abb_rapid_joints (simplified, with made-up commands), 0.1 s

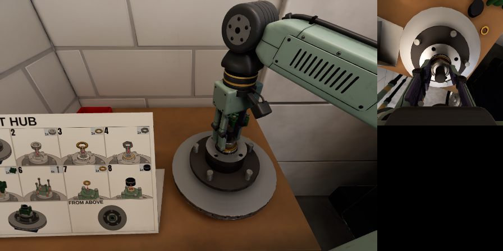R joints 79 113 -60 117 125 -103 20, 569 -74 183, 0 0 -100, 48 -88 0, 40. Torso joints 600. Base. Camera 241 5 489, 76 5 -65, 7 -100 0
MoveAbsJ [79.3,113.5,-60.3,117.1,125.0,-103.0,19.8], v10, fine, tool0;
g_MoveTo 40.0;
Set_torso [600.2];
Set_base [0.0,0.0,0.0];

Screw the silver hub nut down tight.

MoveAbsJ [79.8,114.4,-60.6,116.9,125.6,-102.3,48.1], v40, fine, tool0;
g_MoveTo 28.2;
Set_torso [599.4];
Set_base [0.1,0.2,0.0];
